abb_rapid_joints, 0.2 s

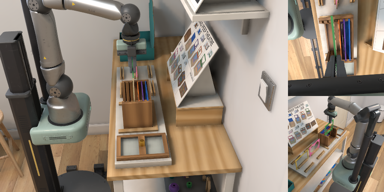R joints 13 -7 -6 108 -1 79 -110, 370 -120 267, 0 0 -100, 100 1 0, 3. Torso joints 408. Camera 374 -1285 871, 3 85 -53, 100 -5 -3
MoveAbsJ [12.9,-7.2,-6.4,107.9,-0.7,79.3,-109.6], vmax, fine, tool0;
g_MoveTo 2.8;
Set_torso [408.3];

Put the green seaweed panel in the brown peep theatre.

MoveAbsJ [12.8,-6.4,-6.6,113.1,-0.7,73.2,-109.6], vmax, fine, tool0;
g_MoveTo 0.0;
